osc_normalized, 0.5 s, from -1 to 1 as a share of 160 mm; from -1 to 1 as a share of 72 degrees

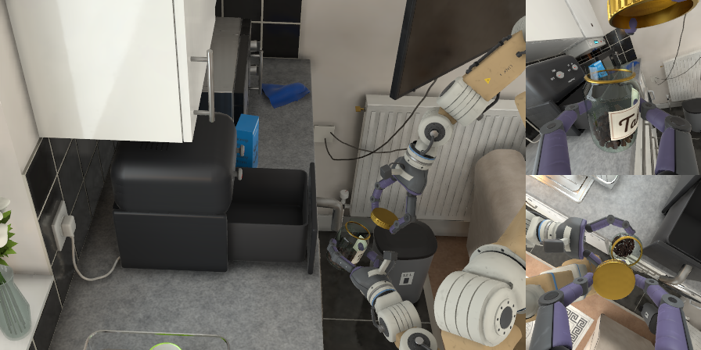R 365 30 280, 11 33 -94, 96 -30 1, 53, tips 0 -34 146, 0 35 146. L 410 84 193, 91 -41 -9, -42 -83 -38, 61, tips 0 38 146, 0 -40 146. Camera -174 931 1256, 54 -53 -65, -68 -73 2

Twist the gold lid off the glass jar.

[-0.026, -0.470, 0.281, 0.000, 0.000, 0.000, 0.39, 0.000, 0.000, 0.000, 0.000, 0.000, 0.000, 0.564, 0.132, 0.322, 0.122, -0.046, 0.100, 0.26, 0.000, 0.000, 0.000, 0.000, 0.000, 0.000]
